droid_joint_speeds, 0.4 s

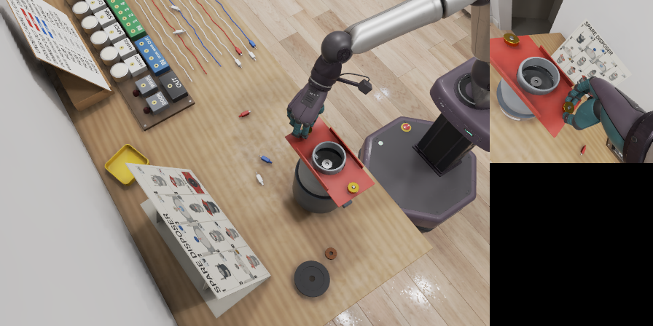R joints 38 30 26 74 12 49 -44, 636 -128 238, 0 0 -100, 94 34 0, 21, tips 15 27 124, 24 63 126, 6 64 125, -10 40 66, -22 39 59. Torso joints 595. Base. Camera 1023 260 1207, -18 -37 -91, -85 53 -5

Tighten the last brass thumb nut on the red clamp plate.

[-0.50, -0.20, -0.52, 0.22, -0.40, -0.33, 1.20, 0.96, 0.004, 0.035, -0.016, -0.003, -0.019, -0.007, -0.001, -0.019, -0.010, 0.000, 0.000, -0.011, 0.001, 0.000, -0.007, 0.000, 0.000, 0.000, 0.000]
